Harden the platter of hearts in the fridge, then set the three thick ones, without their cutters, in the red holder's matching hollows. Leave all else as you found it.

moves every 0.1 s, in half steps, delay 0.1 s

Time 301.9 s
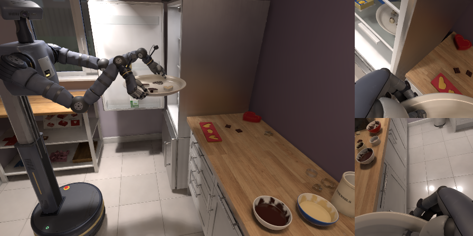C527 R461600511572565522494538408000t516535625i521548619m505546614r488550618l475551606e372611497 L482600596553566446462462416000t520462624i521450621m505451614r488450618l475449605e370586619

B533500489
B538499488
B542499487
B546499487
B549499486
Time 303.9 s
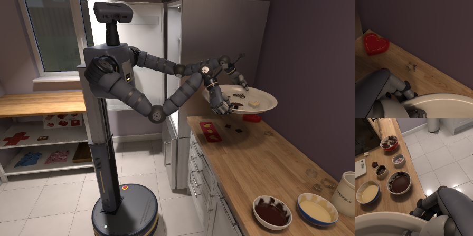C527 R568600462576566503470538413000t516535625i521548619m505546614r488550618l475551606e476611473 L610600539537566434441462429000t520462624i521450621m505451614r488450618l475449605e506586591

B560499482
B557499483
R497498506 L496496501 B554499482
B551499484
B548499485
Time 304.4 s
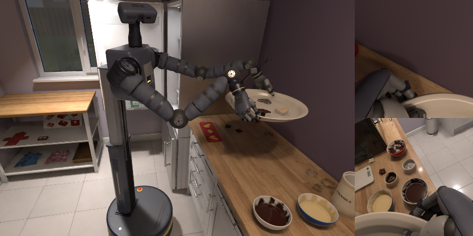C527 R593600445576566497464538415000t516535625i521548619m505546614r488550618l475551606e502611462 L640600519532566432437462433000t520462624i521450621m505451614r488450618l475449605e540586578

B544499487
B540499489
R494496503 B535499490
B530499491
B526500493
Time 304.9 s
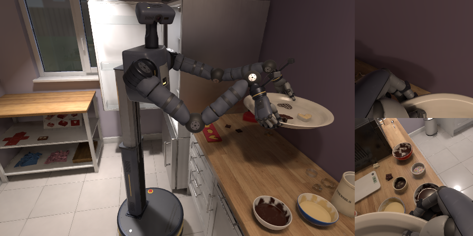C527 R609600432575566494460538417000t516535625i521548619m505546614r488550618l475551606e521611453 L661601504529566430433462436000t520462624i521450621m505451614r488450618l475449605e565586567

B521500495
B516500495
B510500495
R494496503 B505500497
hold
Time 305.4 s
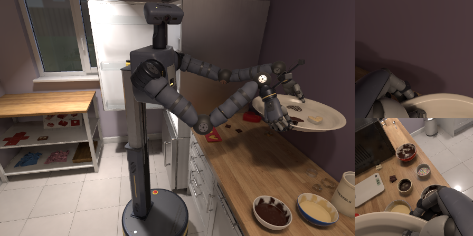C527 R617601427575566493458538418000t516535625i521548619m505546614r488550618l475551606e529611449 L669601498528566430432462437000t520462624i521450621m505451614r488450618l475449605e575586562

hold
hold
hold
hold
R500502500500500500500 L500502500500500500500
